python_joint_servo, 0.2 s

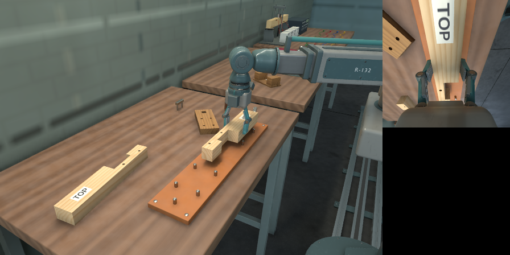R joints -29 92 2 61 0 -92 119, 509 250 66, 0 0 -100, -100 1 0, 55. Torso joints 645. Camera 182 1088 522, 46 -76 -46, -86 -51 0
arm.servo_j([-0.499, 1.607, 0.002, 0.061, 0.000, -1.608, 2.075])
arm.gripper.move(0.055)
torso.move(0.645)

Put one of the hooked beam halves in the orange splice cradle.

arm.servo_j([-0.498, 1.585, 0.002, 0.060, -0.001, -1.585, 2.073])
arm.gripper.move(0.046)
